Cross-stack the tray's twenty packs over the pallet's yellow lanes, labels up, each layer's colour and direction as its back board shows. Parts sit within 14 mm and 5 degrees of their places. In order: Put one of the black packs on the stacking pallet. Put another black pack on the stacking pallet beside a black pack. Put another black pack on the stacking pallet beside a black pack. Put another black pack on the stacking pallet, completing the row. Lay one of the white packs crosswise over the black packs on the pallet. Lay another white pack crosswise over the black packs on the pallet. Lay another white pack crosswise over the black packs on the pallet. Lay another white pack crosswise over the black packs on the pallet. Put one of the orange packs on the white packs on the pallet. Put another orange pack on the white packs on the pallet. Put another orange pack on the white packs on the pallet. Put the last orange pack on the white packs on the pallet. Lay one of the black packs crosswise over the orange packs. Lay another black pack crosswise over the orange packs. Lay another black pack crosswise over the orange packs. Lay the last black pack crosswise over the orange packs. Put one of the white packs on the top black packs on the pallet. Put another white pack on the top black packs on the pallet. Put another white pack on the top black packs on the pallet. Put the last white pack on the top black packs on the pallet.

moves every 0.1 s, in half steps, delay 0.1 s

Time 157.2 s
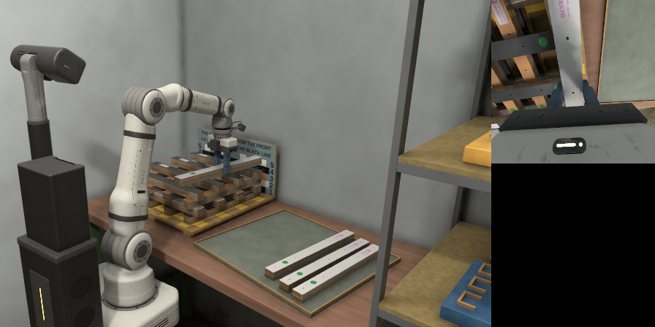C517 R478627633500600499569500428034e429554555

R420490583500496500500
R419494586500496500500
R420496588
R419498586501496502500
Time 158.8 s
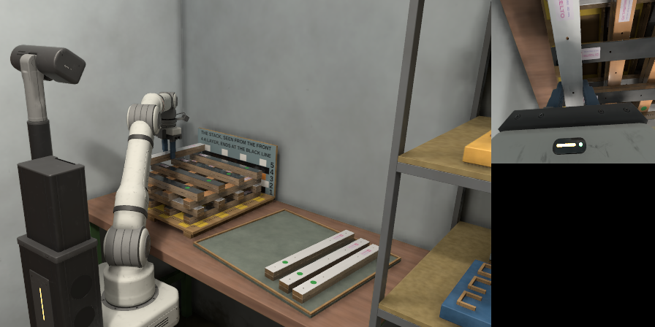C517 R423633692500600500575500434034e419573599

hold
hold
R500508500
R500516500
R500516500
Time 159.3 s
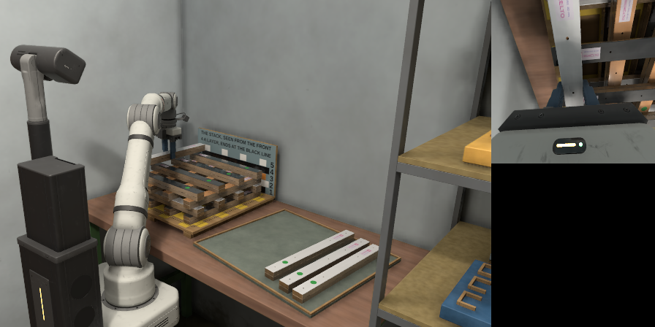C517 R423633692500600500575500434034e419573599

R500510500500500500518
hold
hold
hold
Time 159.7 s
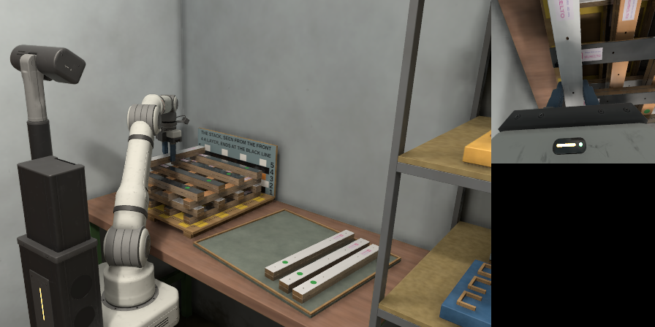C517 R423636692500600500575500434038e419573599

hold
hold
hold
hold
R499476498
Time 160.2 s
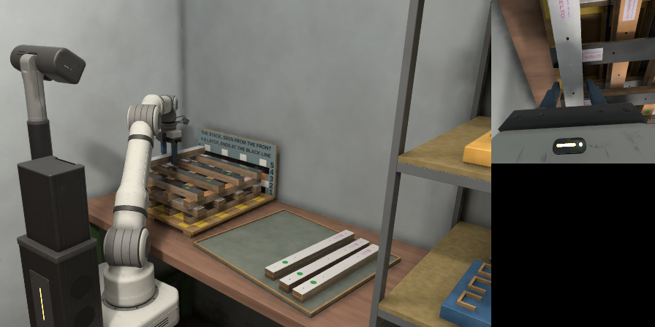C517 R423636692500600500575500434052e419573599

R502456496
R511452488
R523464476
R543476456
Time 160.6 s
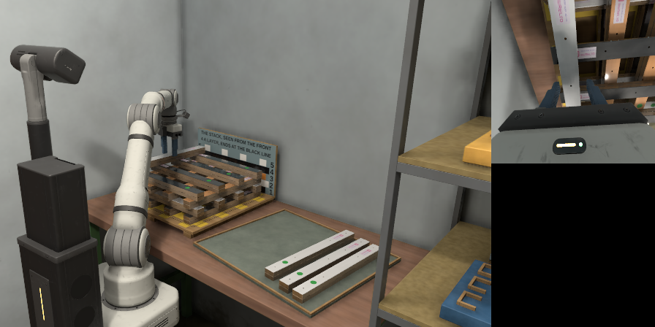C517 R424629691500600500575500434052e419572598

R562484437500502500500
R576492425
R580496420500502500500
R580500417500502500500
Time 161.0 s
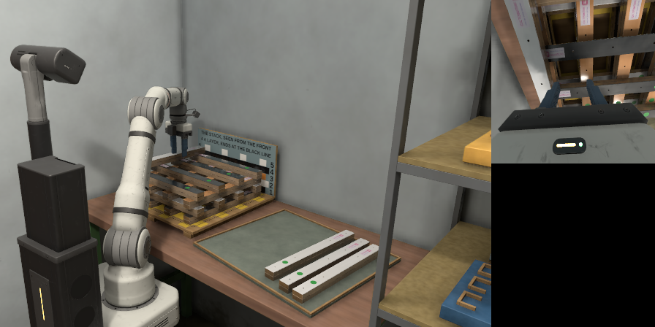C517 R437626678500600500575500433052e423565587

R580502417
R580506417500502500500
R581506419
R581508419499502498500
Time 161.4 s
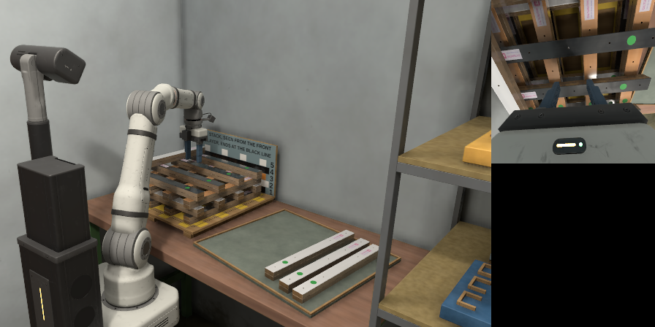C517 R451627663500600500574501432052e427559573

R580508420499504498500
R580510420
R581510419
R581512419500502500500
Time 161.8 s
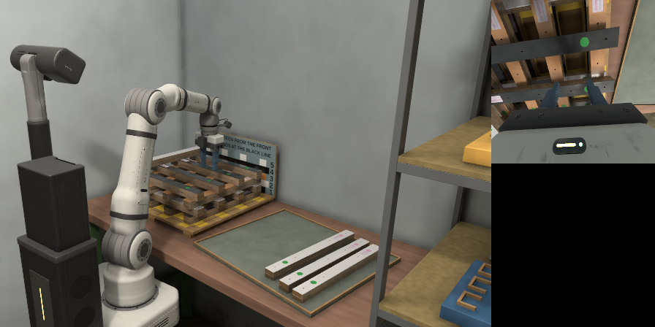C517 R470629644500600500572500431052e429555563

R578514418
R580514420
R580514420497502499500
R581516419497504499500
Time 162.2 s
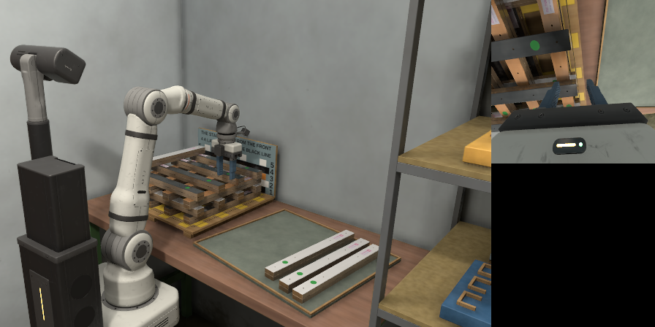C517 R486631628500600501572501430052e430554555

R581518419
R580516420
R580518420500502500500
R580520420
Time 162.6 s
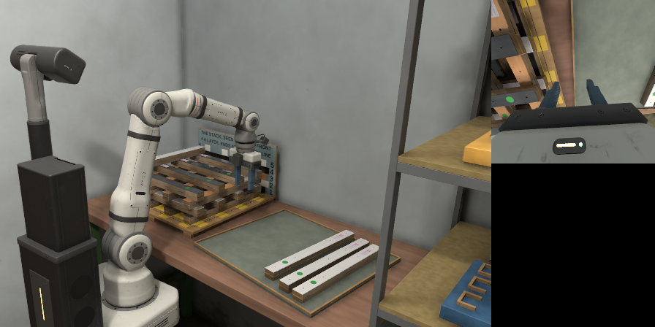C517 R502635611500600500570500429052e434554552

R581522421499504498500
R581522421
R580522420499502498500
R580524420500502500500
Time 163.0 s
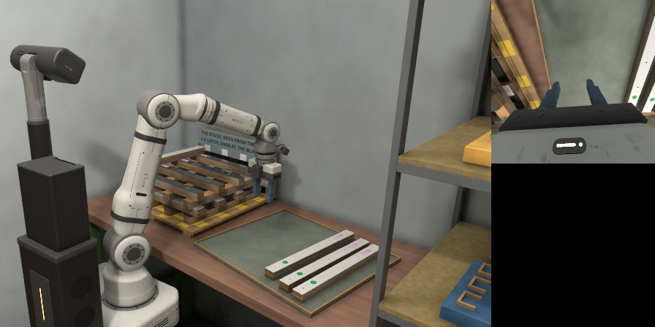C517 R519639594500600500569500428052e440555550

R579526422
R579528422499502498500
R579530422499502498500
R579534422
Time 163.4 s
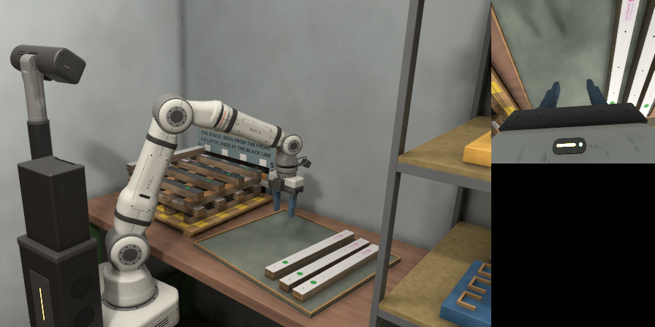C517 R535645578500600500568500427052e450557549

R577538424500502500500
R570544428
R564548436499502498500
R547550454499502498500
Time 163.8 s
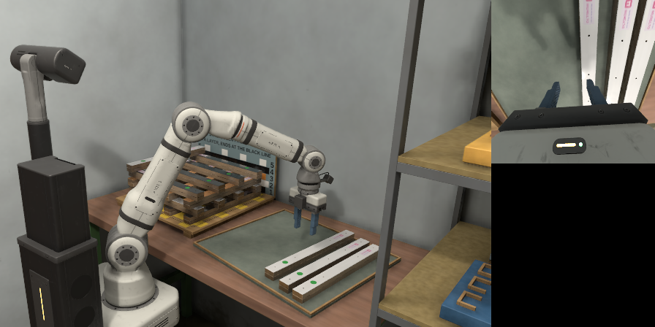C517 R548652564499600501567501426052e462562546

R528546473
R511528488
hold
hold
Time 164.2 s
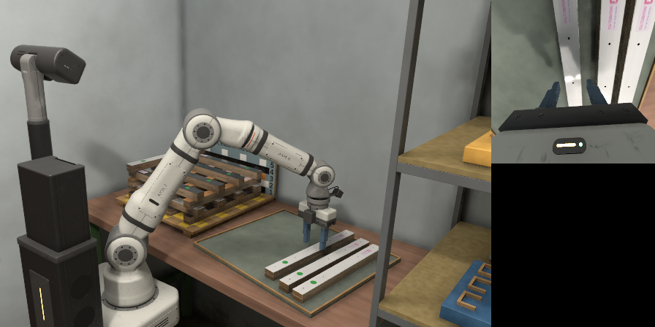C517 R555661557500600500567500425052e470567545

hold
hold
R500518500
R500536500
R500544500
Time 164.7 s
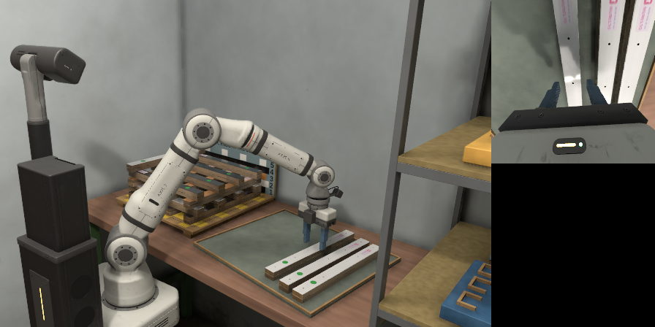C517 R555662557500600500567500425052e470567545

R500536500500500500460
R500524500500500500460
R500512500500500500460
R500502500500500500460
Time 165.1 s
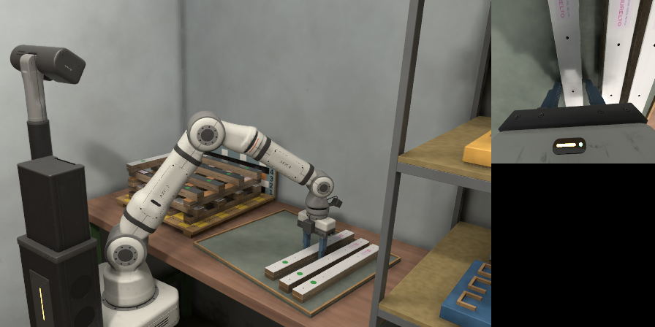C517 R555669557500600500567500425043e473569545

R500500500500500500465
hold
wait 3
R500476500
R498454501
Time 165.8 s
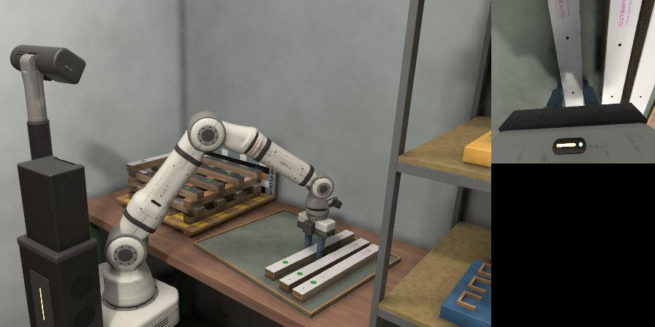C517 R555670558500600500567500425034e473569545

R491436508
R479434520
R460436542
R441440560500498500500
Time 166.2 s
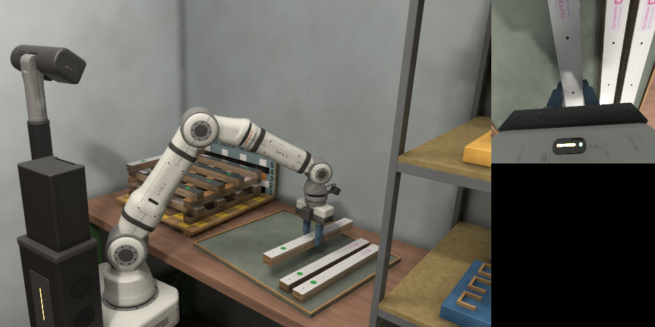C517 R552658560500600500567500425034e468566545

R430448569
R428454573500498500500
R424460575500496500500
R424462578
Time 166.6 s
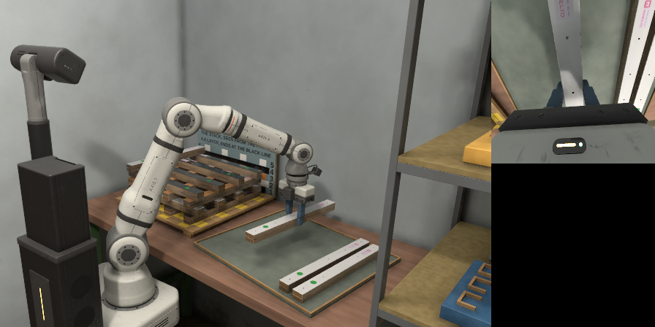C517 R539648575500600500567500426034e456560548

R424464578
R424466578501498502500
R424466578
R422468579500496500500
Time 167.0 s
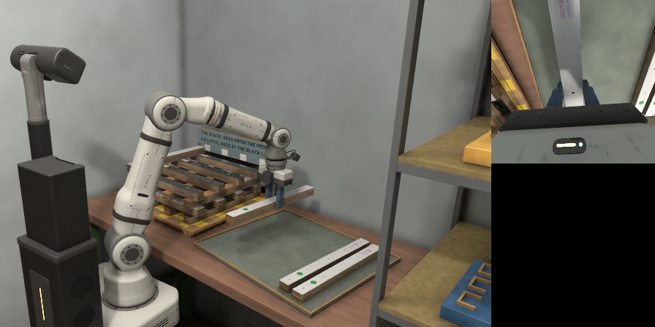C517 R523641591500600500569500427034e444556550

R422470579
R422472579
R424474578501498502500
R423474581501496502500
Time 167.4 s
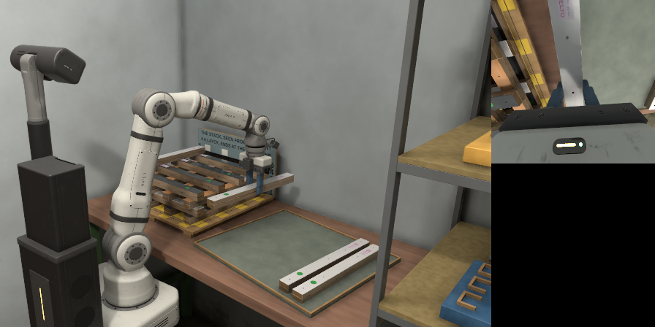C517 R507635607500600499570499428034e436554551

R423476581
R423476581
R423478581500498500500
R422480582500496500500
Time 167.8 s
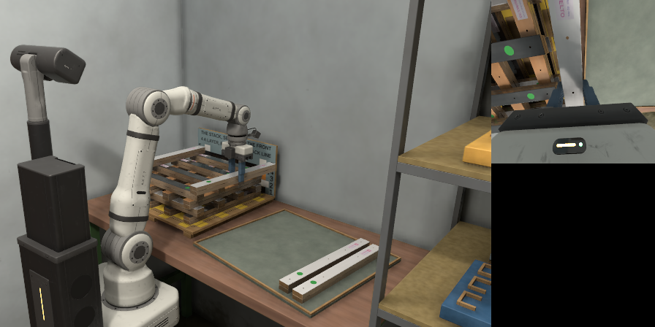C517 R492630623500600499571500430034e432554554

R422482582
R423482581501496502500
R423484581
R422488582
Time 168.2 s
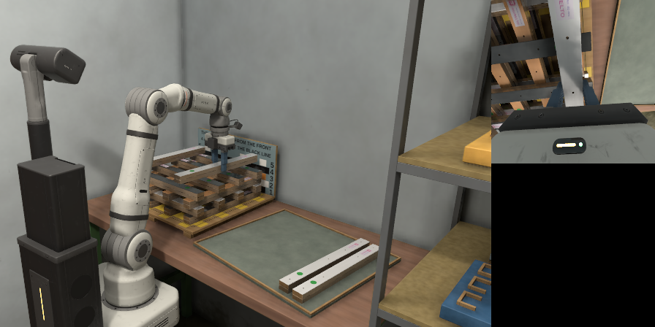C517 R476627640500600499573499431034e430555559

R420490583502498499500
R422492582502496499500
R422496582
R423502581501496502500
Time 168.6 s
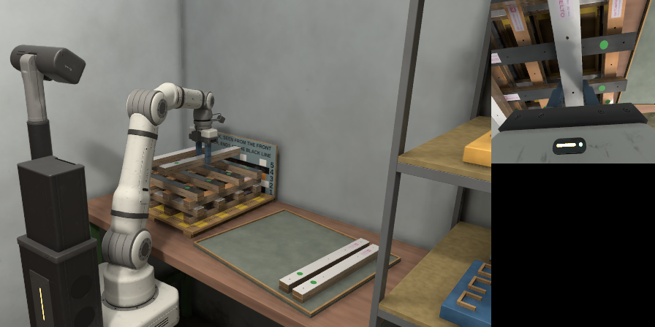C517 R460625657501600500574499433034e428557568

R427512579
R435522569
R452532549
R472534527500498500500
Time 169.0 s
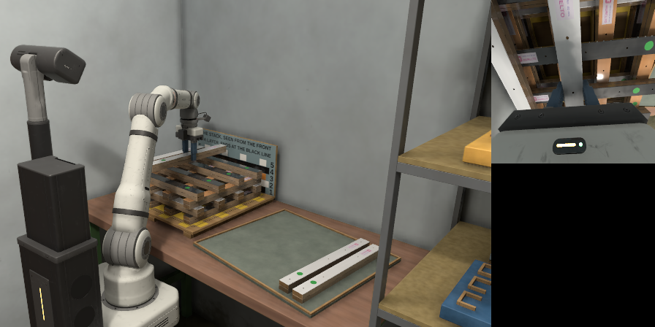C517 R445629672500600500575500434034e426562580

R490520511
hold
R500498500
hold
R499500498
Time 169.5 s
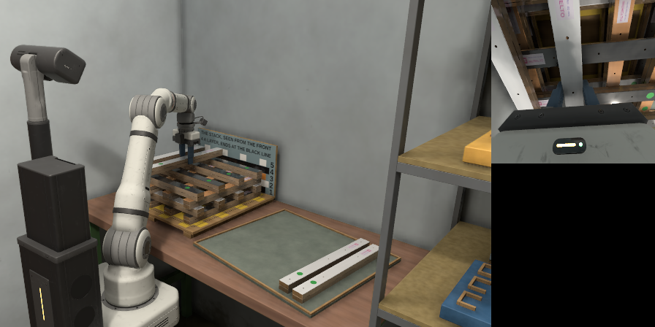C517 R443633675500600500575500434034e425563584

R501508497
R501514497
R500514500
R500510500500500500518
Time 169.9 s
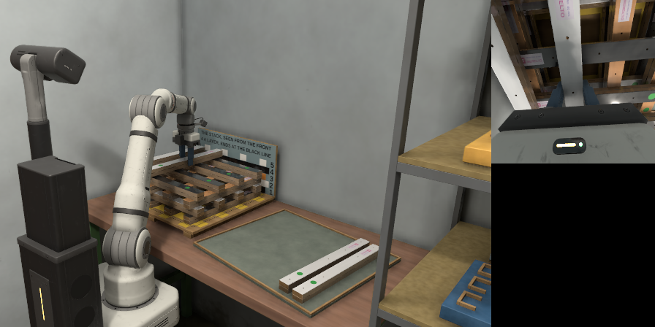C517 R443634674500600500575500434034e425563584

hold
hold
hold
hold
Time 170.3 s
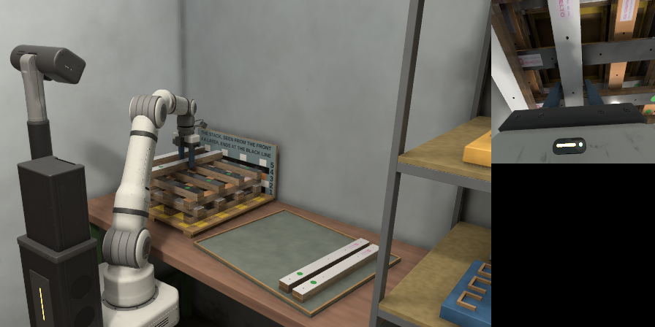C517 R443636674500600500575500434044e425563584

hold
R500500500
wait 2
R500476500
R501456497
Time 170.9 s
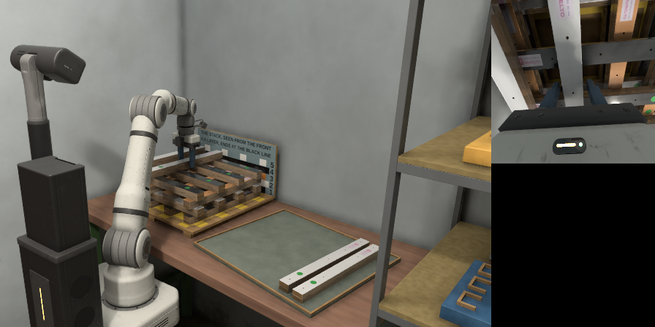C517 R443636674500600500575500434052e425563584

R509452487
R522466475
R544480454500502500500
R560488434500502500489
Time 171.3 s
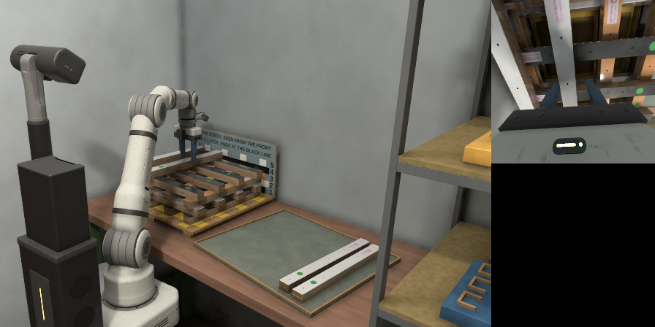C517 R446627671500600500575500434052e426562581

R571494421500502500500
R575500416
R578506414500502500500
R578508414
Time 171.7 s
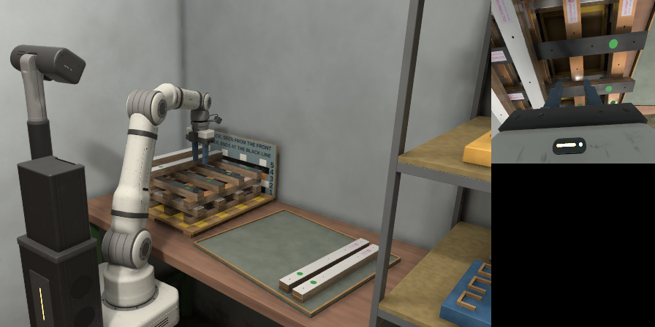C517 R460627655500600500574500433041e428557570

R576508415500502500500
R576508415
R578510414497502499500
R578512414497502499500
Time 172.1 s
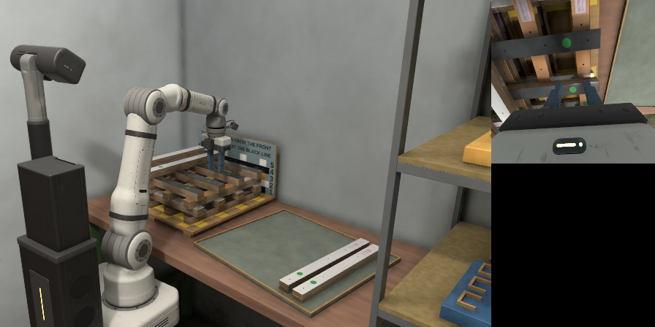C517 R476628637500600501574501432041e429554559

R577514416
R577514416500502500500
R577516416
R576516415499504498500
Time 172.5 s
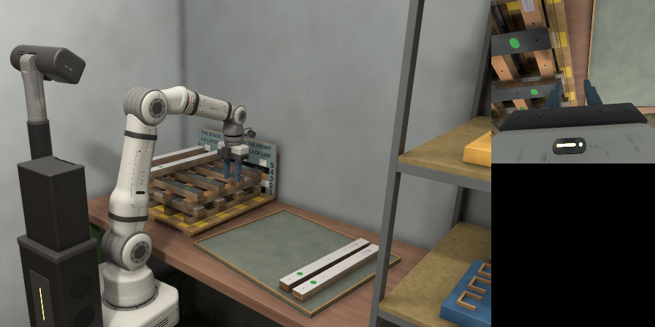C517 R490631622499600500573501432041e431553553

R576516415
R577516416
R577518416500502500500
R577518416
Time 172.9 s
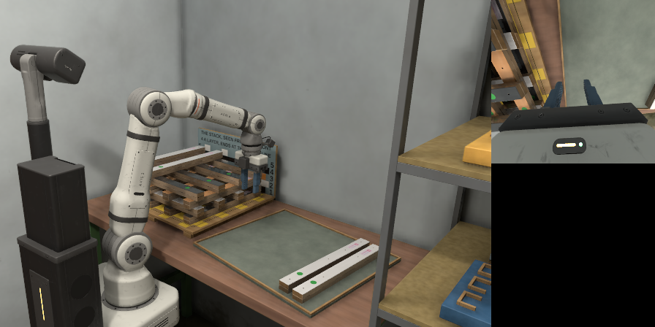C517 R506634605500600500572500430041e434553549

R576518415
R577520416499502498500
R577520416
R577522416
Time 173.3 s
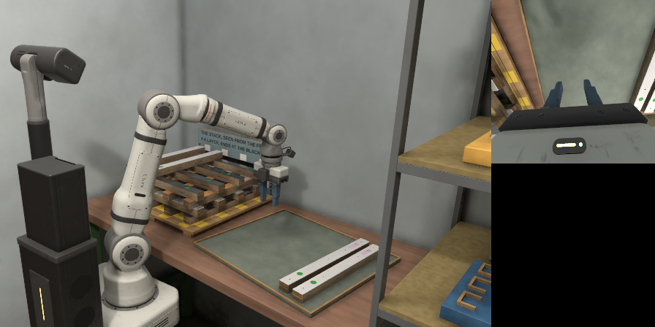C517 R523639585500600501571501429041e440555548

R577522416499502498500
R576522417
R576524417498502501500
R576526417498502501500
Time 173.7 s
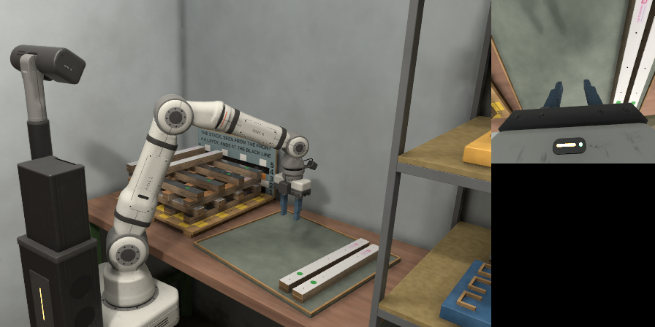C517 R538643568500600500570500429041e450557546

R577528416
R576526417499502498500
R576528417
R574532418499504498500
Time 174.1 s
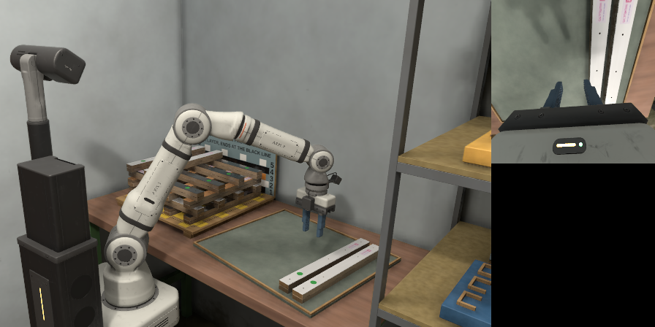C517 R554649551499600500569500428041e464563542

R572538422
R566540428
R552542444
R535538462
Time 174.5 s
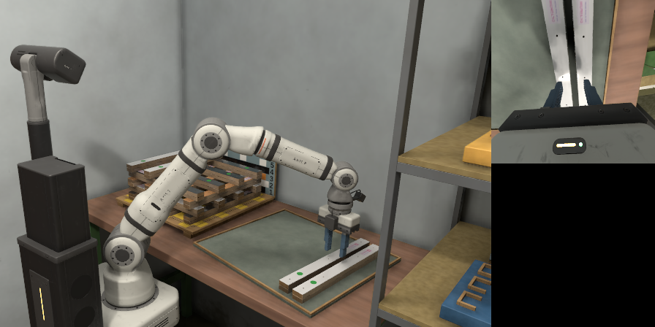C517 R568657535500600500568500427041e477571537

R517524482
hold
hold
R498498501
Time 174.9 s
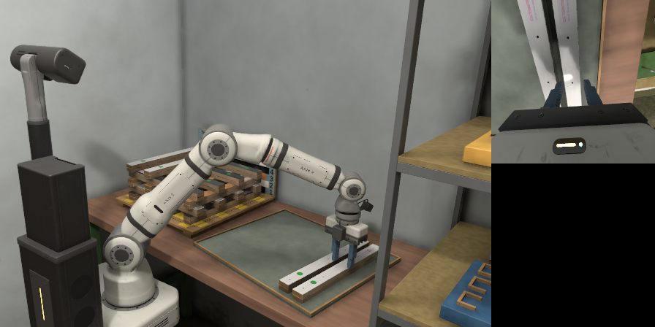C517 R571661532500600500568500427041e482575535

hold
hold
R500514500
R500528500
R500536500
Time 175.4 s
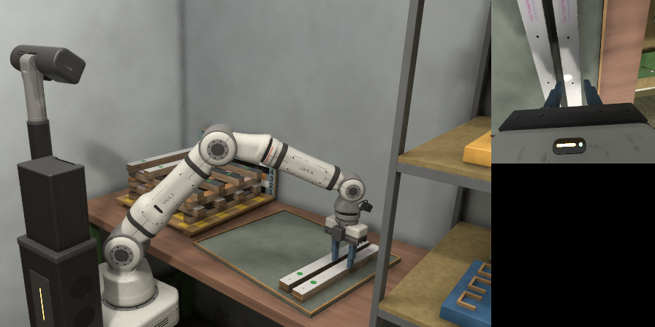C517 R571662532500600499568500427041e482575535

R500532500
R498524501
R500518500
R500510500
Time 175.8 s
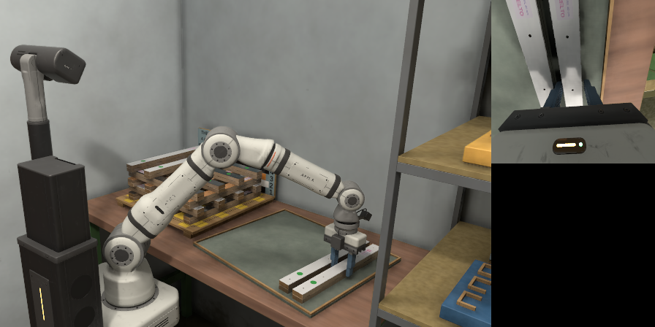C517 R571668532500600499568500427041e484577535

hold
hold
R500500500500502500460
hold
R500502500
